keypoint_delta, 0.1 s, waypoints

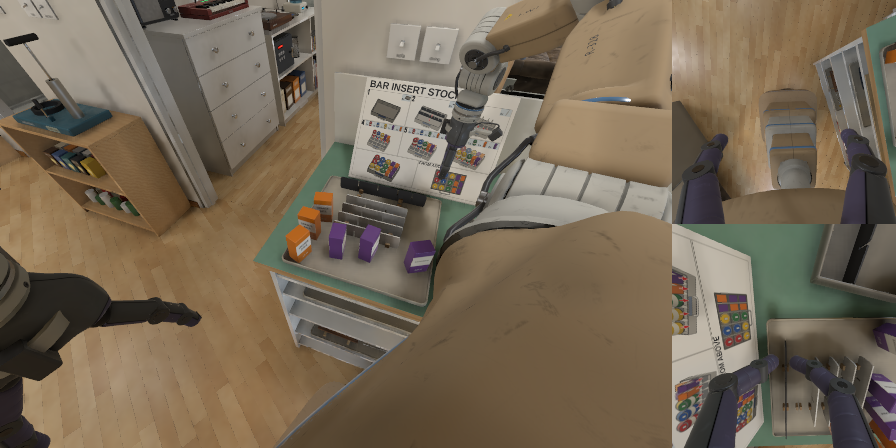R 281 428 567, -4 100 -1, -39 -2 -92, 12, tips 0 -14 146, 0 14 146. L -216 299 66, 0 100 0, 64 0 77, 126, tips 0 75 146, 0 -74 147. Base. Head -50 48. Camera 565, 0 75 67, 100 0 0

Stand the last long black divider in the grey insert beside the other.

R450510519502500506498500498t500499499i500501500 L500500499501500500501500500 B500500500
